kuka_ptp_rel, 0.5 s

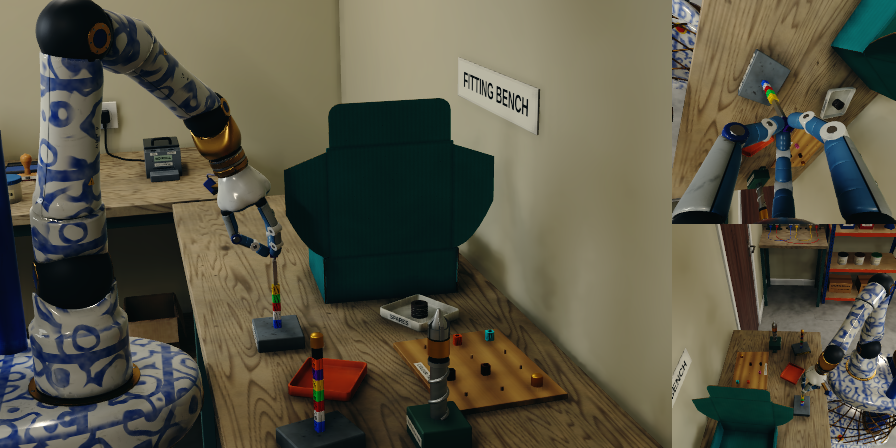R joints -105 -8 -57 130 -32 42 68, 364 210 1020, 36 3 -93, 93 0 36, 8, tips 0 -8 146, 13 6 148, -12 6 147. Torso joints 518. Base. Camera 179 -1391 1554, 18 94 -30, 98 -19 -3

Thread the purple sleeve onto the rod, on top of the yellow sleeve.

PTP_REL {A1 0.71, A2 8.57, A3 -3.23, A4 3.69, A5 7.07, A6 -10.82, A7 -5.28}
GRIP(0.0)
